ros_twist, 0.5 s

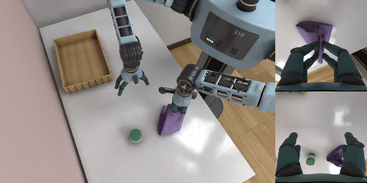R 433 -217 130, 0 0 -100, -89 46 0, 112, tips 19 -66 131, 19 66 131, -19 66 131, -19 -66 131. L 388 -4 123, 0 1 -100, -87 -49 0, 3, tips 19 7 131, 19 -12 131, -19 -11 132, -19 8 132. Base. Camera 764 81 886, -37 -30 -88, -63 78 0

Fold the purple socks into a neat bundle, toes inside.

right_twist: {linear: {x: 0.000, y: -0.001, z: 0.000}, angular: {x: 0.00, y: 0.00, z: 0.00}}
right_gripper: {position: 0.112}
right_thumb: {thumb_x: 0.000, thumb_y: 0.000, thumb_z: 0.000}
right_index: {index_x: 0.000, index_y: 0.000, index_z: 0.000}
right_middle: {middle_x: 0.000, middle_y: 0.000, middle_z: 0.000}
right_ring: {ring_x: 0.000, ring_y: 0.000, ring_z: 0.000}
left_twist: {linear: {x: -0.084, y: -0.048, z: -0.111}, angular: {x: 0.00, y: -0.01, z: -0.33}}
left_gripper: {position: 0.000}
left_thumb: {thumb_x: 0.000, thumb_y: 0.000, thumb_z: 0.000}
left_index: {index_x: 0.000, index_y: 0.000, index_z: 0.000}
left_middle: {middle_x: 0.000, middle_y: 0.000, middle_z: 0.000}
left_ring: {ring_x: 0.000, ring_y: 0.000, ring_z: 0.000}
cmd_vel: {linear: {x: 0.000, y: 0.000}, angular: {z: 0.000}}
